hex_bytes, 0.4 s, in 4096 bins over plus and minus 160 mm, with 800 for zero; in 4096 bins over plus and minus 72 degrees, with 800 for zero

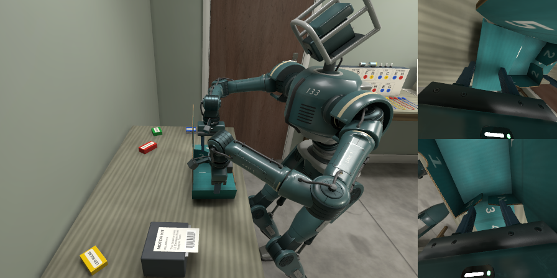R 20 554 903, 0 100 -1, -100 0 -3, 53. L 40 552 671, -2 95 30, -4 -30 95, 53. Base. Camera 635, 1 49 87, 100 -2 0

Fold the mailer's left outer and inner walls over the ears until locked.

80080080080080080080F7F78DB9138BC8007FD8BE800800800
